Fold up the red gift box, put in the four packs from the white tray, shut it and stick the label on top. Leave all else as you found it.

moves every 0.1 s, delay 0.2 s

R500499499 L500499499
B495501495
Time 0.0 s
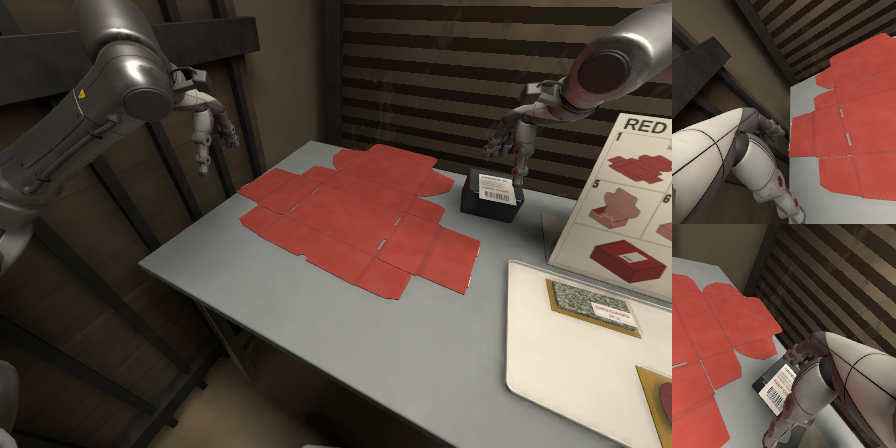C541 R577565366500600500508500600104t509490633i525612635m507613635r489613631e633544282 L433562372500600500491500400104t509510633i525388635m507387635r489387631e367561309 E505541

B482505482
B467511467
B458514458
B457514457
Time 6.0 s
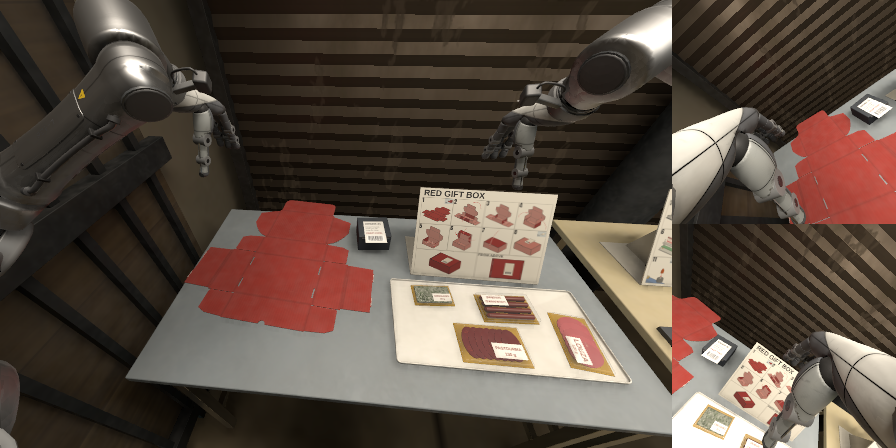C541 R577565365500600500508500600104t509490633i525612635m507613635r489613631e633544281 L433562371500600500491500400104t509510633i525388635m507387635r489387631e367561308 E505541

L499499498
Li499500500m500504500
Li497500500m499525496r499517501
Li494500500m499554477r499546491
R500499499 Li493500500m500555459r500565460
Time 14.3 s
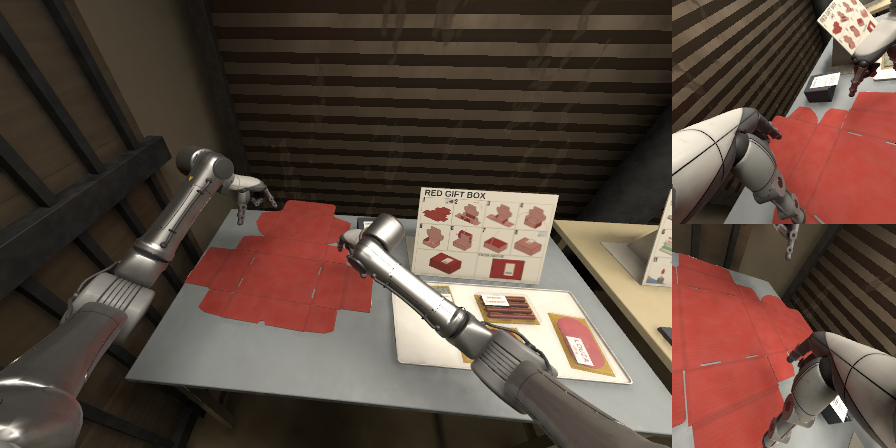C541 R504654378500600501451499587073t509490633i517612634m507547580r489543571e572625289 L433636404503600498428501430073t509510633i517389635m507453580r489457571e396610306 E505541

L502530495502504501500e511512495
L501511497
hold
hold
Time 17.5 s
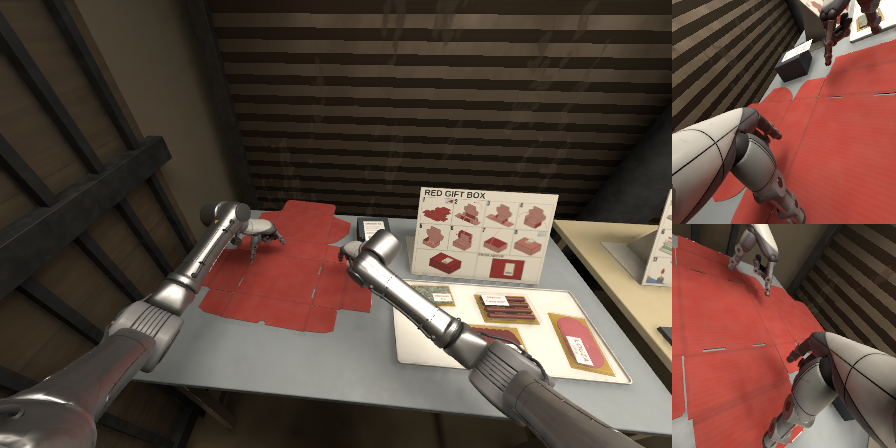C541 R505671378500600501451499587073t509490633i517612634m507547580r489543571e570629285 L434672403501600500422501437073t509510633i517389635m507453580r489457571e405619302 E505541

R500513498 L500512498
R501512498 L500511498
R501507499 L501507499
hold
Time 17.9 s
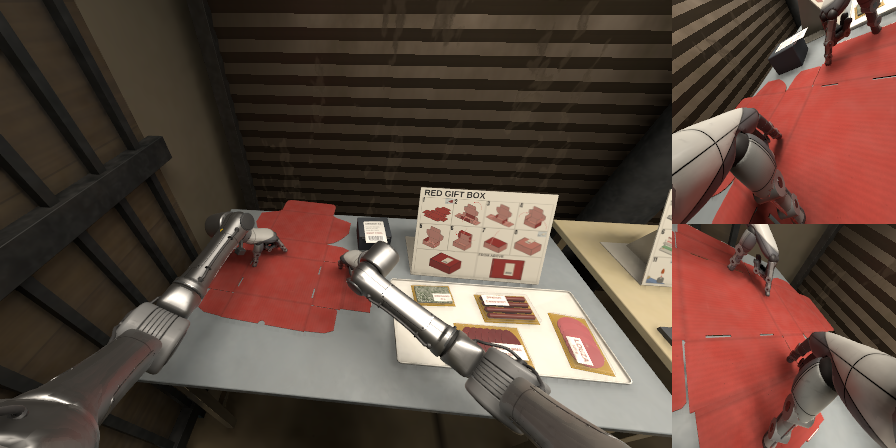C541 R505678378500600501451499587074t509490633i517612634m507547580r489543571e568631284 L434679403501600501422501437073t509510633i517389635m507453580r489457571e406620302 E505541

hold
hold
R501502499500500501500 Li499498499
Li499497499
Ri500499500 Lt500498501
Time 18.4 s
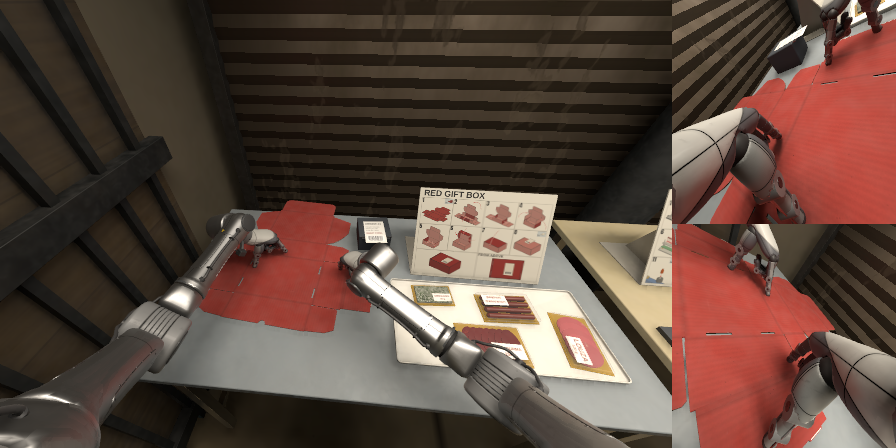C541 R505679379500600501451499587074t509489633i517612634m507547580r489543571e568631285 L434679404501600501422501437074t509511633i517389635m507453580r489457571e407620303 E505541

Rt500501500
Ri500498500 Li500497499
Ri500496501
Rt500502501i500495502
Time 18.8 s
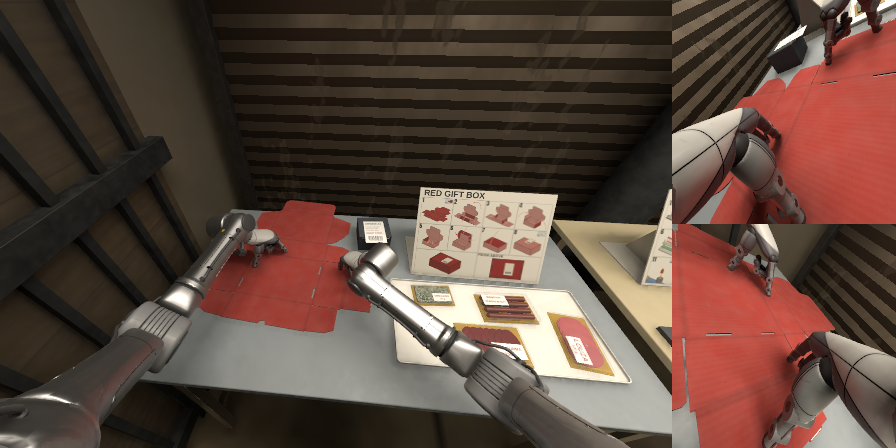C541 R505679379500600501451499587074t509489633i516612634m507547580r489543571e568631285 L434679404501600501422501437075t509511633i516387634m507453580r489457571e407620303 E505541

Ri500493502
Rt500503501i500492503 Li501500500
Ri500491502
Ri500491502 Li500501500
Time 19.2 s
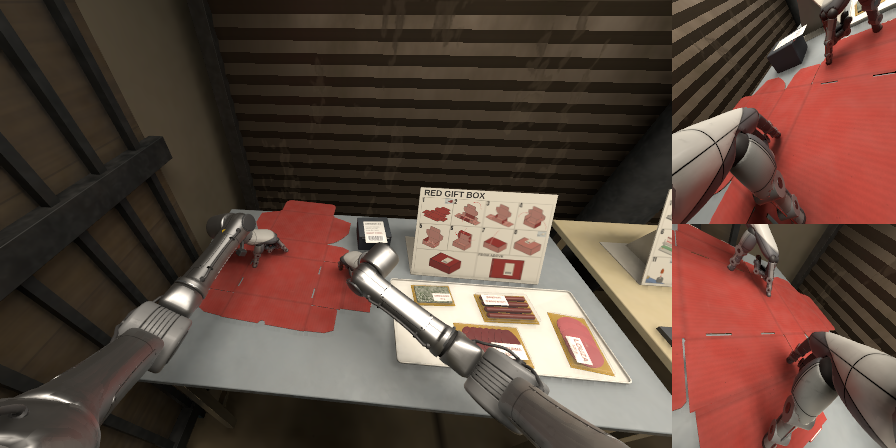C541 R505679379499600501451499587073t509489633i516610635m507547580r489543571e568631284 L434679404500600501422501437075t509511633i516386634m507453580r489457571e407620303 E505541

Lt500497501
Rt501503501
R502505499i501492502 L501504499i500501501
R502508499t501504501 L501507499
Li500502501
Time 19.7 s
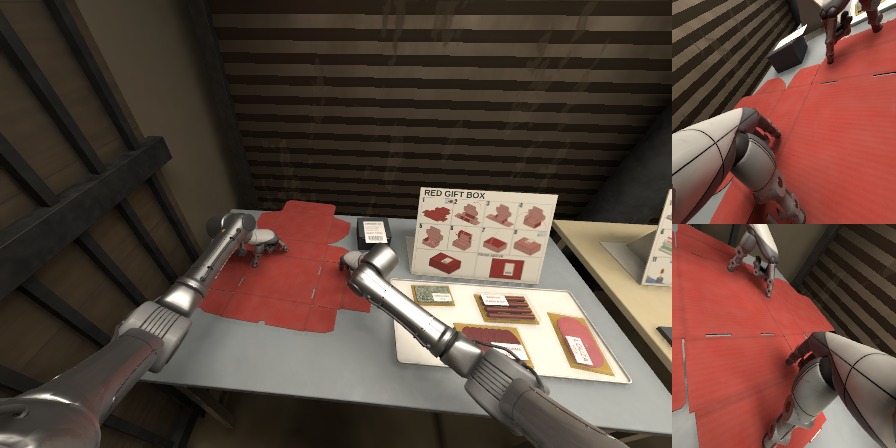C541 R504679379499600502451498587072t509489633i516607636m507547580r489543571e568631284 L434679404500600501422501437075t509511633i516387633m507453580r489457571e407620304 E505541

L500507498
Rt501505501 Lt501496501
Li501502500
Rt501506501 Lt501495502
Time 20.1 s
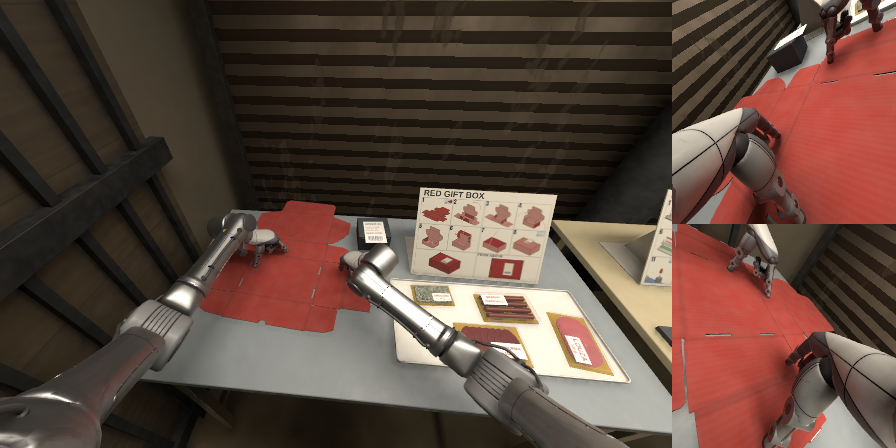C541 R504679380499600502451498587072t509488632i516606636m507547580r489543571e568631285 L434679405500600501422501437076t509512633i516387634m507453580r489457571e407620305 E505541

Rt501507502 Li501502501
Lt501494502 B499500500
Rt501506501 B493500500
Rt501506501 Lt501494502 B480501499
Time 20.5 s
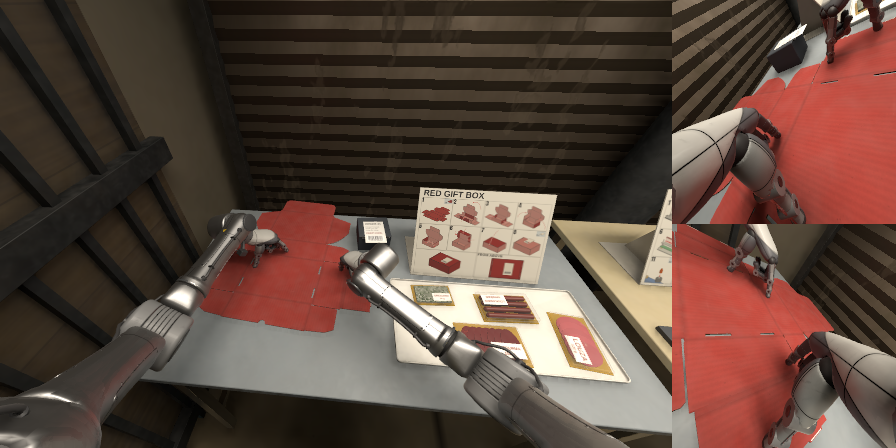C541 R504679380499600502451498587072t509488632i516607636m507547580r489543571e568631285 L434679405500600501422501437076t509511633i516387634m507453580r489457571e407620305 E505541

Li501503501 B466501499
Li502504501 B453502499
R500508492 B444502500
L500507494i502505501 B439502500
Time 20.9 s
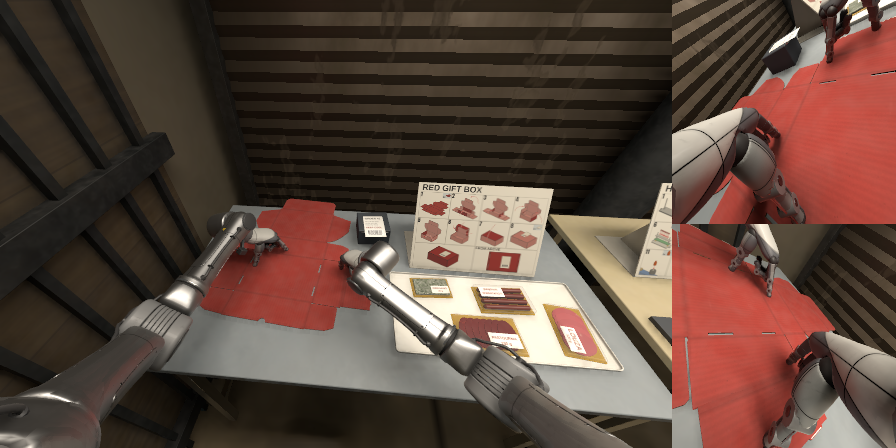C541 R504678379499600501451499587070t509491632i516608635m507547580r489543571e568630284 L434679404500600501422500437074t509510633i516386633m507453580r489457571e406619303 E505541

Li501505502 B439502499
Li501506502 B442502499
Ri502494501 Li500507502 B448502499
Lt500499500i500508502 B458502500
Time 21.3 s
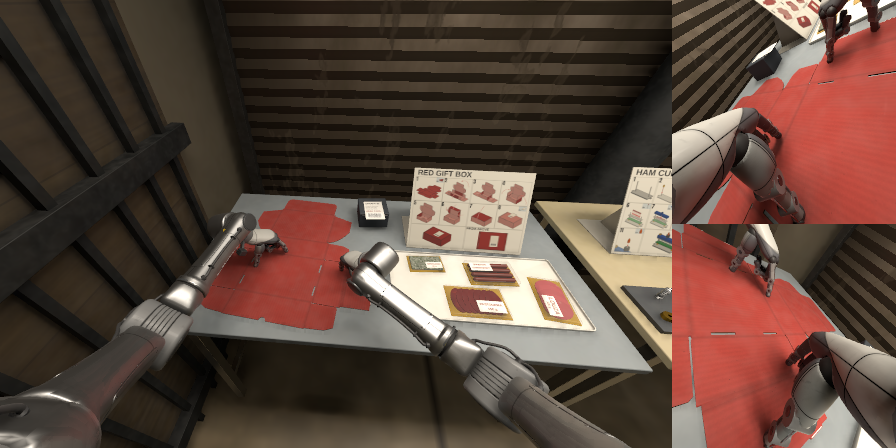C541 R505678380500600501451499587068t509492633i516606636m507547580r489543571e568631286 L434679405500600501422500438071t509508634i517389634m507453580r489457571e407619305 E505541

Li500508502 B470501500
Lt500500499i500508502 B484501500
hold
Ri501494501 Lt500499500i501508502
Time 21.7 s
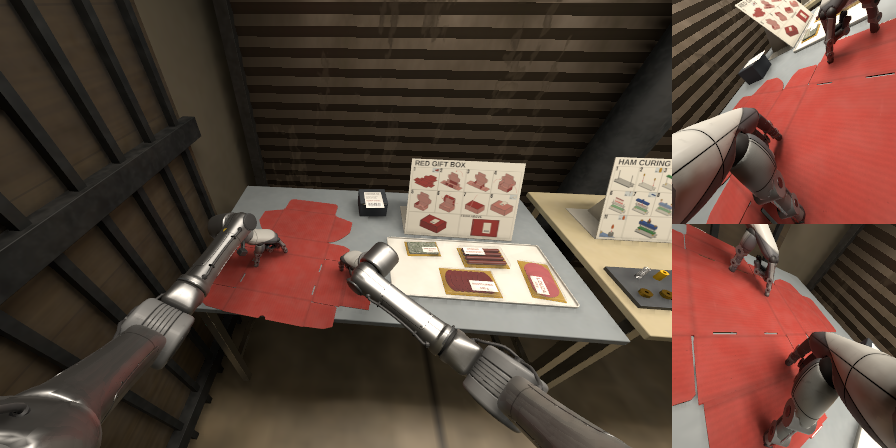C541 R505679381500600502451498587067t509493633i517605636m507547580r489543571e568631287 L434679406500600501422501438070t509509633i516392635m507453580r489457571e408619307 E505541

Lt500499501
Ri501495502 Lt500498501
hold
Ri501495501 Lt501497500
